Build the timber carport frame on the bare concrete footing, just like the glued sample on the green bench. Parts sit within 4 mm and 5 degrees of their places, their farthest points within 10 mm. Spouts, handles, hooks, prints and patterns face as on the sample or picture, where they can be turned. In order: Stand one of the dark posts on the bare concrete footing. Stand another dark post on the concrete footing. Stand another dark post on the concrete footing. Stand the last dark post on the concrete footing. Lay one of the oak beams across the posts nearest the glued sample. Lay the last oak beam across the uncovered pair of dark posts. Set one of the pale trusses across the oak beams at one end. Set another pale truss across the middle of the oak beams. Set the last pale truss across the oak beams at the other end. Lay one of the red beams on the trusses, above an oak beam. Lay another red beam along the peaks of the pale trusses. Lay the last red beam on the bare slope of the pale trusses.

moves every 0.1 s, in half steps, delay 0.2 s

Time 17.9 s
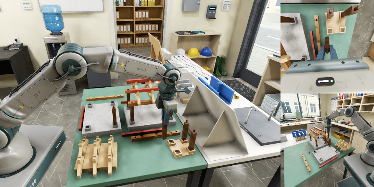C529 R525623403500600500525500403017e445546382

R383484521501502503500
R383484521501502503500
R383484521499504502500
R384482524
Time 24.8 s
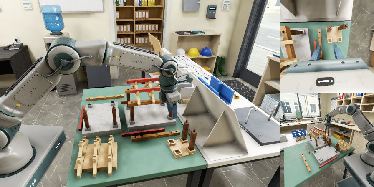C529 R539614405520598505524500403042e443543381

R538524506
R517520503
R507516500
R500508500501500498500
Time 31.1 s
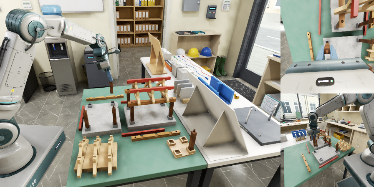C529 R458609480525597505519500402017e404523405

R500522500
R499516497
R500512500
R500508500
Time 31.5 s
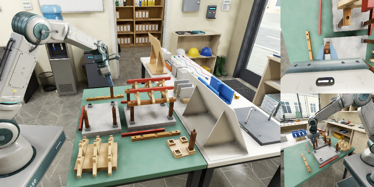C529 R458617481525597505519500402017e406525408

R500504500500502500500
hold
hold
R501508498
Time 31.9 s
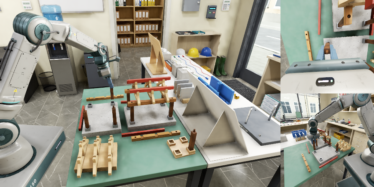C529 R458619481525597505518500402017e406525408

R499520497
R499526497500502500500
R501526498
R501518498
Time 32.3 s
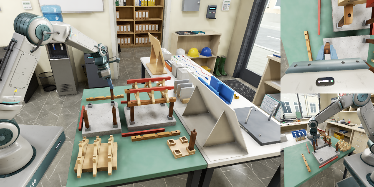C529 R458621481525597505518500402017e407526409

R498512499
R497510501
R500512500
R500514500
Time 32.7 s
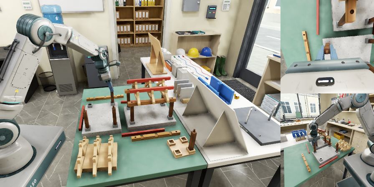C529 R458625481525597505517501401017e408527410

R500516500
R498514499
R500510500
R500506500
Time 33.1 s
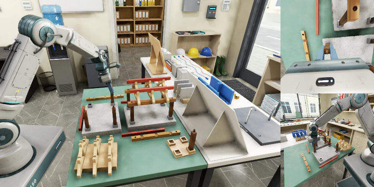C529 R458628481525597505517500401017e408528411

hold
hold
R500504500500500500525
hold
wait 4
